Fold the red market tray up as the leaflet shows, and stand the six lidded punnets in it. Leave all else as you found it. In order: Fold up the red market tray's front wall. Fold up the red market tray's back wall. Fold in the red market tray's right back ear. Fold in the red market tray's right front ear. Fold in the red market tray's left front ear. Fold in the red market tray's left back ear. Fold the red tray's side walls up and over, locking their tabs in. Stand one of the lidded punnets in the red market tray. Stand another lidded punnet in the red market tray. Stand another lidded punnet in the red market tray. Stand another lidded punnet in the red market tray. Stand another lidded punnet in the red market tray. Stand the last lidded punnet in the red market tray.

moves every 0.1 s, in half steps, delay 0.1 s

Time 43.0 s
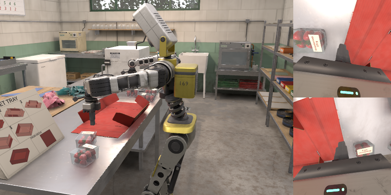C515 R479624755500600499526501596000e549557752 L433629591500600500526500596000e457561525

R501588506 L500566500
R500572500 L500546500
R500548500 L500528500
R500524498 L500514500
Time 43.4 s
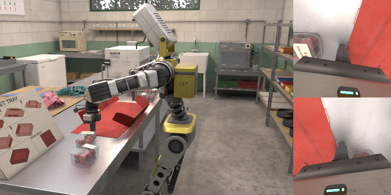C515 R479643759500600500527500596000e544560752 L433644591500600500526500596000e456567526

hold
hold
R492508499e486496502 L494504501
R484508498e478494501 L490504501
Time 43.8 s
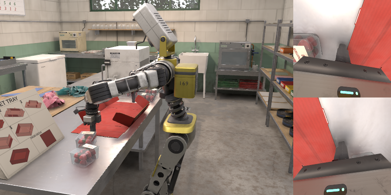C515 R479644759500600500527500596000e544559752 L433644591500600500526500596000e456567527

R480508491 L491504507
R480508485 L494504515
R482508476498498502500 L497504523
R484508474 L501504522
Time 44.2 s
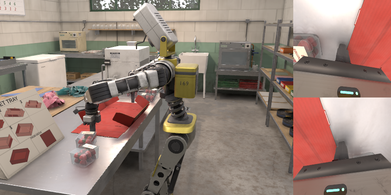C515 R478644758501600501527499596000e542559752 L432644592500600500526500596000e455567528

R489508479 L503504518
R491506483
R493498483 L502496512
R493490483 L502486512
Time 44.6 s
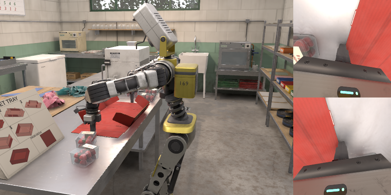C515 R477644756501600502527498596000e541559752 L432644594500600499526501597000e454567529

R493478483 L504474514
R493468483 L507468517
R491466479492498503500 L507466521508502497500
R491466477486498504500 L507466523514500496500
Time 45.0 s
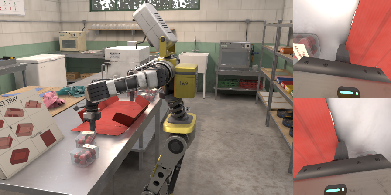C515 R477640755500600502527498596000e543558752 L432640594500600498526502597000e454565529

R490466471479498507500 L508466529521500495500
R489466467471500508500 L509468533529502492500e513490480
R489472463467500509500 L511470535535502491500
R489478463465498509500 L511476537535500491500
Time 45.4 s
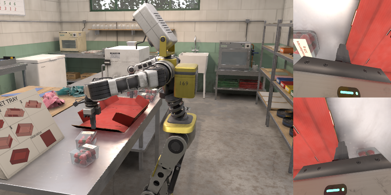C515 R476633752496599488527513595000e546557752 L433632598504599512526487596000e457563524

R489482463465498509500 L509482535533500491500
R489488465469500509510 L509488533531502491510
R492498473475500508507 L506498525525502492507
R493510479482500505500 L505510520518500495500
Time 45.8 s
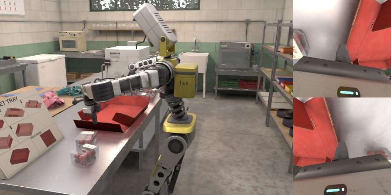C515 R474629746491594466525535590010e547558752 L435628603509594533525465591010e461565521

R494512487490500503500 L504518514510500497500
R496512488494498501500 L508522511504500497506
R497512492
R497508494498500498506
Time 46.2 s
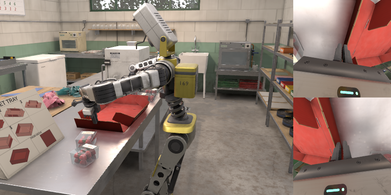C515 R473631745489591461524540588003e546558752 L435629604510591539524459588009e461565520

hold
hold
hold
hold
R496486486502498500508 L508504515498502498508
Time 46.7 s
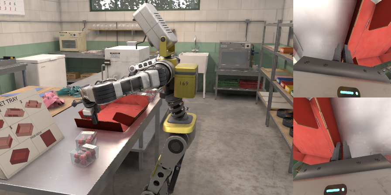C515 R473631745489591461525541588008e546559752 L435629605510591540524459588009e461566520

R495472479504498499522 L509490523496502499522
R492464475 L512478529494500501500
R492464473502500500515 L510468527494500501515
R494466471504500499500 L510470529494500501500
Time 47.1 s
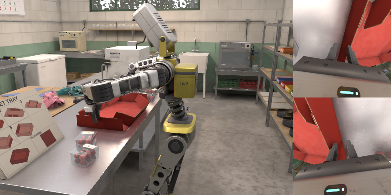C515 R472625741490592463525538589044e547558752 L436625609510592537524462589045e458564523

R491472467504500497516 L509474531494500501515
R491476467504500497500 L509478531
R491482467504498499512 L509482531496500501512
R491488467 L509488533e480488529
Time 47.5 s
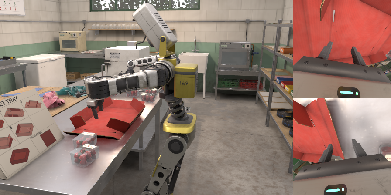C515 R471620734491594466525535590072e547557752 L438620615510594534524465590072e455563527

R491494467500500500508 L509494535498500500508
R489498465e488490498 L509498535
R491500463 L511502535
R491502463 L509504535
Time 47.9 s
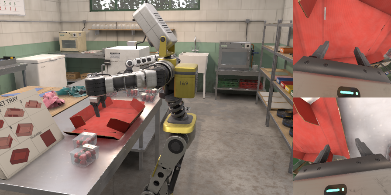C515 R468619727491594467525535591080e544556752 L440619623510594532524466591080e451561534

R491506465 L509508537
R492506475 L509518533498500502500
R496504484 L508528527494500503497
R499506490 L507532523492500503500
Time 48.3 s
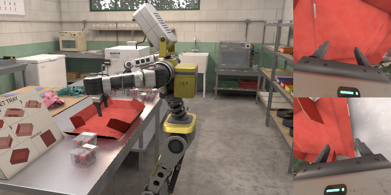C515 R467620721491594467525535590080e541555752 L442622630509595531525468591080e448562541

R499510490502500500500 L505532520490500503493
R496516486504500499500 L504528516488500504500
R496520484504500499500 L504522512488500504500
R496526484506500497500 L501512508490500501500
